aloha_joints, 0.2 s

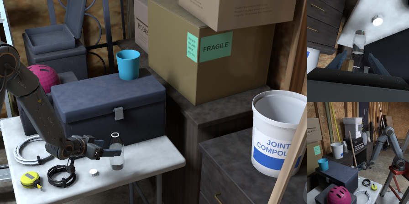R joints 18 20 143 1 -41 0, 614 -178 867, 80 -27 -53, 32 95 0, 87. Torso joints 541. Camera -519 -808 1854, 80 31 -51, 36 -93 -1
[0.311, 0.346, 2.502, 0.014, -0.719, -0.004, 0.68, 0.541]

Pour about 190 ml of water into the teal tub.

[0.311, 0.502, 2.465, 0.010, -0.948, 0.002, 0.64, 0.541]
